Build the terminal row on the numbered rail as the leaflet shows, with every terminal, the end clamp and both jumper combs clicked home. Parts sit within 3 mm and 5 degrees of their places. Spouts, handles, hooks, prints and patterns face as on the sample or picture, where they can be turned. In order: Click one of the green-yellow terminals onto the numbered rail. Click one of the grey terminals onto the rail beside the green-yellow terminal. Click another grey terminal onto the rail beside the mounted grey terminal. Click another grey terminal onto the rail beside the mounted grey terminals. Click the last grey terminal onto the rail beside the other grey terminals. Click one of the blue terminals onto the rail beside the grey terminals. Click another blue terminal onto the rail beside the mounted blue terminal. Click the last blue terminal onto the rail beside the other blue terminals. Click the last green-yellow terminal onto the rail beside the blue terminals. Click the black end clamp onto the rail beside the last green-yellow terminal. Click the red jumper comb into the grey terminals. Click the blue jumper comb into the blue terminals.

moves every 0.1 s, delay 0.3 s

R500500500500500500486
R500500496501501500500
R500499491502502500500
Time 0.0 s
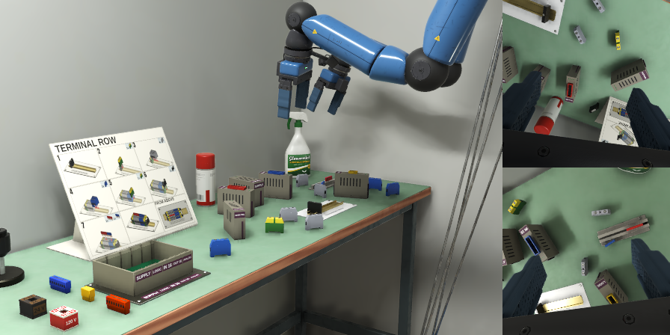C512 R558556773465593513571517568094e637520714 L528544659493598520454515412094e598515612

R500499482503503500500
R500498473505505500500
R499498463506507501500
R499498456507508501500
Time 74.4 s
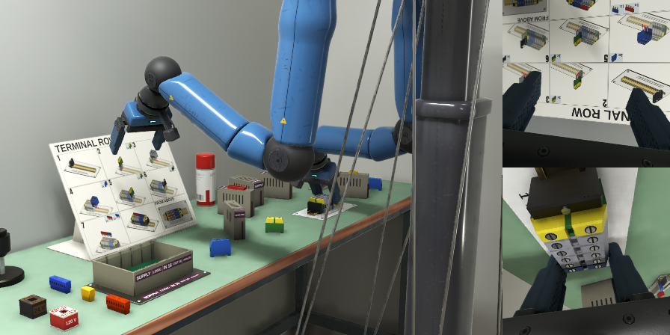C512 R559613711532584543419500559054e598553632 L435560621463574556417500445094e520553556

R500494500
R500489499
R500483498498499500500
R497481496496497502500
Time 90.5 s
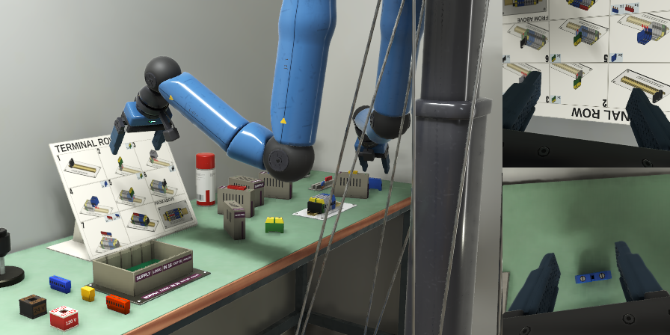C512 R605604777527579554589500454062e591550666 L435560621463574556417500445094e520553556

R500521499
R500517500
R500510500
hold
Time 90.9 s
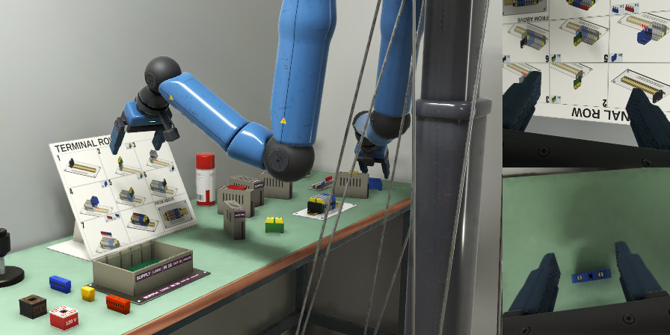C512 R605610776527579554589500454062e591549666 L435560621463574556417500445094e520553556

R500501499
R500500500499500500460
R500500500499500500460
R500499500500500500460
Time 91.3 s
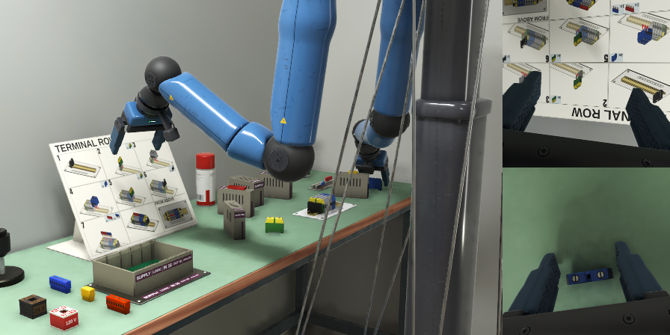C512 R605615776527579554589500454062e591549667 L435560622463574556417500445094e520553556

R500500499500500500460
R500500500500500500460
R500500500500500500490
R500499500500500500490
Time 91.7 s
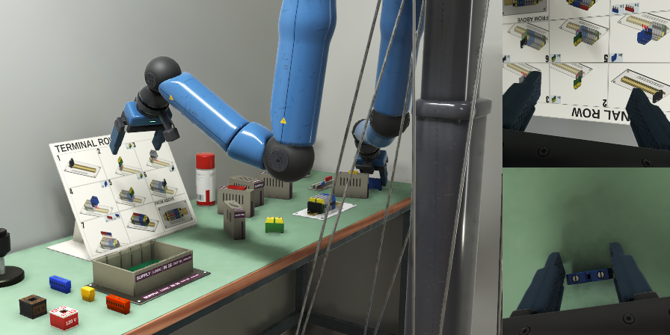C512 R605615776527580554589500454046e590549667 L435560621463574556417500445094e520553556

R500495500500500500490
R500490499
R498481496500501500500
R495472492
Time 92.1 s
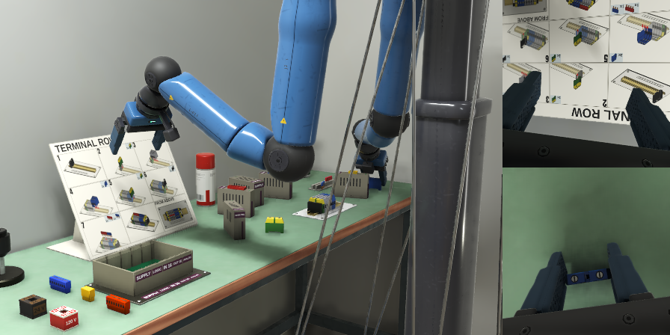C512 R605614776527580554589500454046e590549667 L435560621463574556417500445094e520553556

R489465483500502500500
R483462474
R478464468500502500500
R475470464500502500500
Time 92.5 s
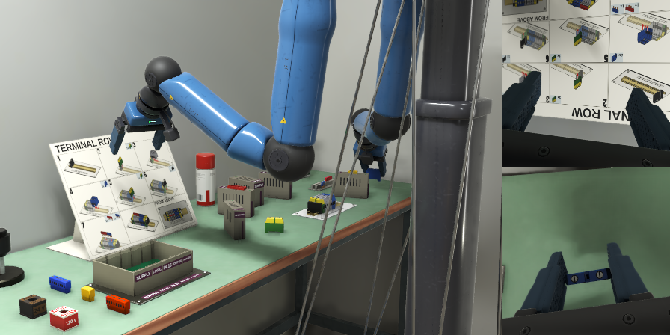C512 R603605774528580553589500453046e590550664 L435560622463574556417500445094e520553556

R473480461500503500500
R472489459500503500500
R471500457500503500500
R470509457499503500500
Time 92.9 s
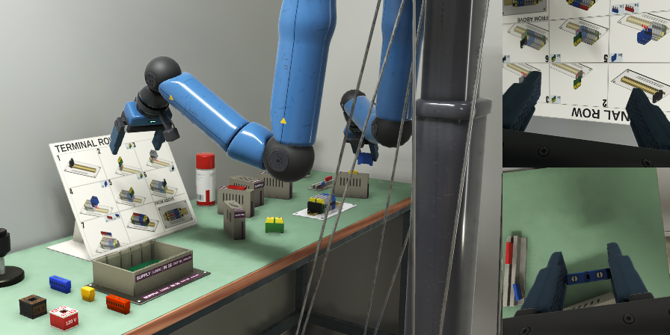C512 R593590759530580553587500451046e589553652 L435560621463574556417500445094e520553556

R470515458499503500500
R471519459500503500500
R471520459500503500500
R471519459500503501500
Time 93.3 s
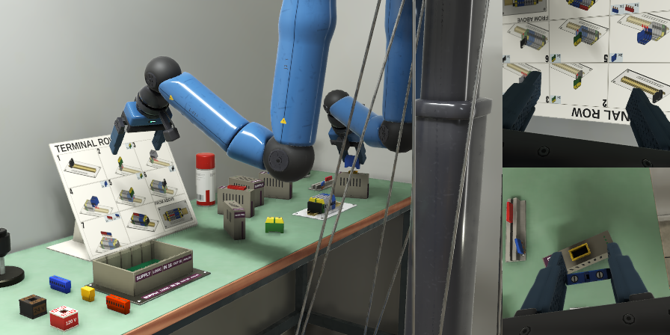C512 R580591740532580551585500447046e591554639 L435560621463574556417500445094e520553556

R474518464499502501500
R479519470499502500500
R487521482
R495521494500501500500
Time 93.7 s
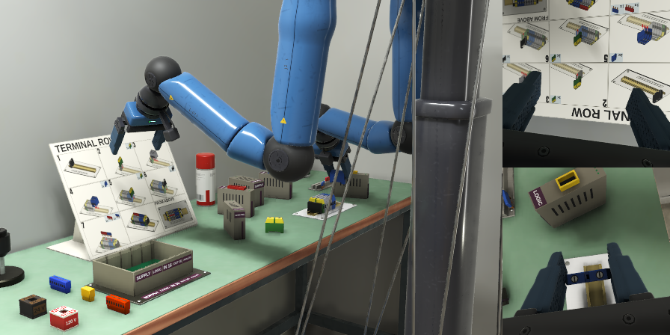C512 R567599723534579550582501443046e597553632 L435560621463574556417500445094e520553556

R499517499
R500512500
R500506500
hold
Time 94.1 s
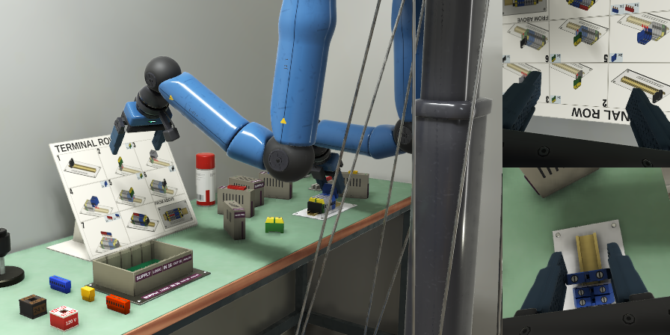C512 R562607716536579549581500441046e598553632 L435560621463574556417500445094e520553556

hold
R500500500
R499502499
R498503498
R498504497
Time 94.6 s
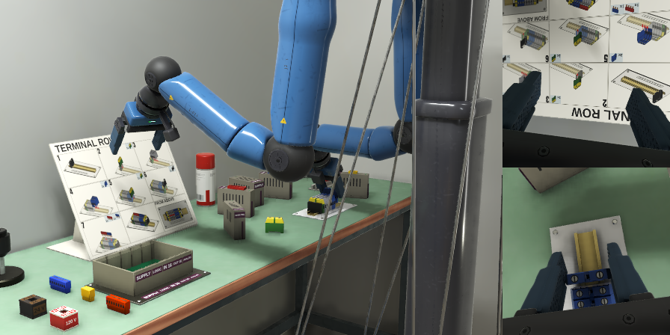C512 R562610716535580549581500441046e598553632 L435560621463574556417500445094e520553556

R499504497
R499505498
R500505499
R500506499
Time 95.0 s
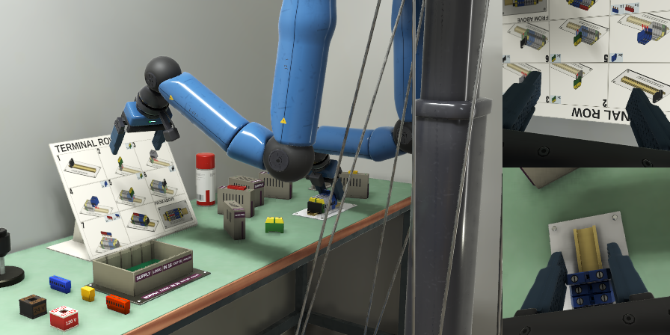C512 R562611715536579549581500441046e598553632 L435560621463574556417500445094e520553556

R500506500
R500507500
R500508500
R500500501
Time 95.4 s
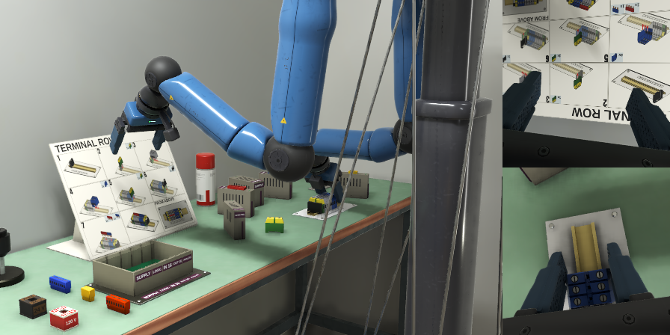C512 R562613715536579549581500441046e598553632 L435560621463574556417500445094e520553556

R500501500
hold
hold
hold
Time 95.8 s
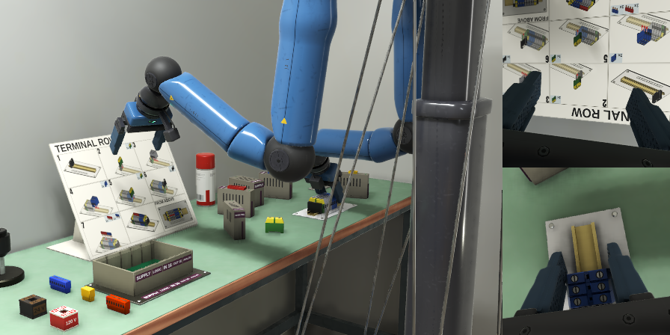C512 R562613715536580549581500441046e598553633 L435561621463574556417500445094e520553556

hold
R499499499
hold
R499498499
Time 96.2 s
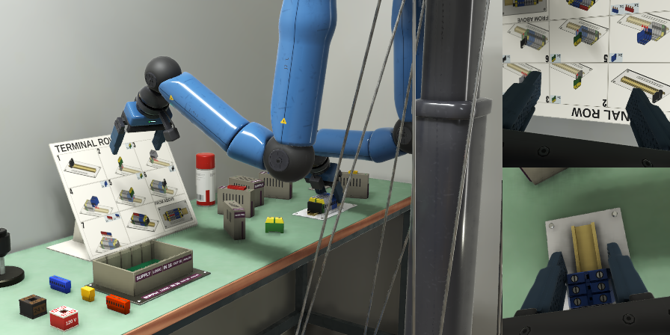C512 R562613715536579549581500441046e598553633 L435560621463574556417500445094e520553556

hold
hold
R500499499
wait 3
R500500500
hold
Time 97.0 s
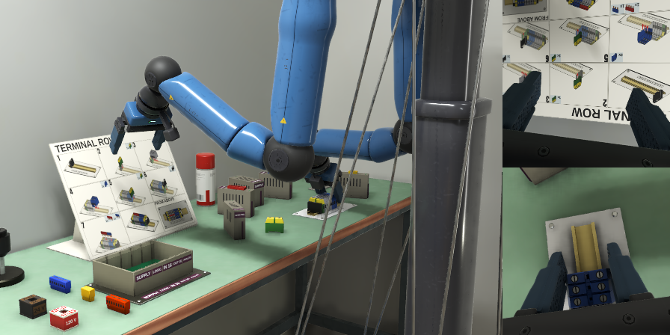C512 R562613715536579549581500441046e598553632 L435560622463574556417500445094e520553556

hold
hold
R500500500500500500516
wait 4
R500499500
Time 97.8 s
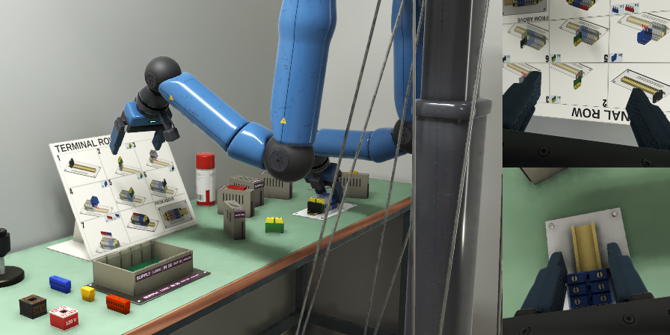C512 R562613715536579549581500441046e598553632 L435560621463574556417500445094e520553556

R500498500
R500494499
R500489499
R499484499
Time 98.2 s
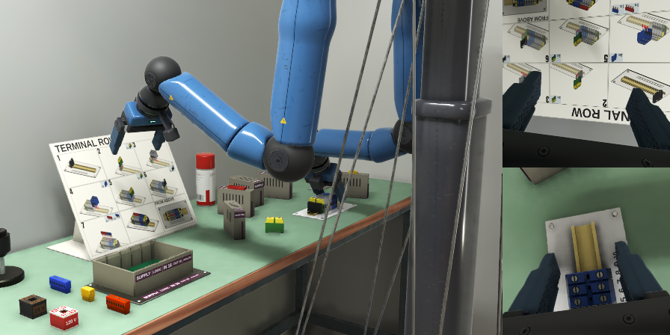C512 R562613715536579549581500441062e598553632 L435560621463574556417500445094e520553556

R496481496500498500500
R487482483501493499500
R478486469502490499500
R473489462503490499500
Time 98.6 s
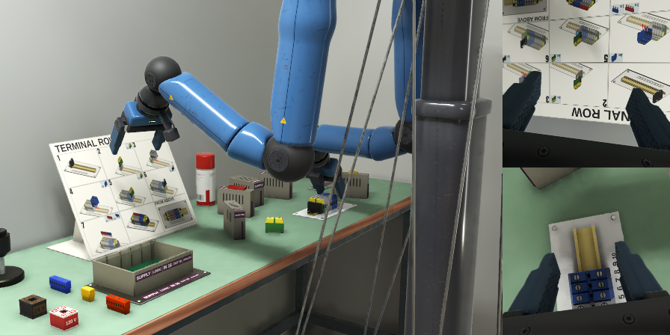C512 R561608715535579549581500442062e599553632 L435560621463574556417500445094e520553556

R470492459503491499500
R469494457502490499500
R468496457502490499500
R468497457502490499500
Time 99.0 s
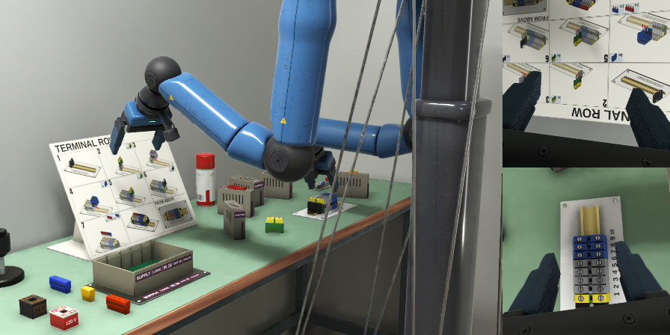C512 R553602704530577556588501452062e604552631 L435560621463574556417500445094e520553556

R468498457502490499500
R469500457502490499500
R468501457501490500500
R468503456501490500500
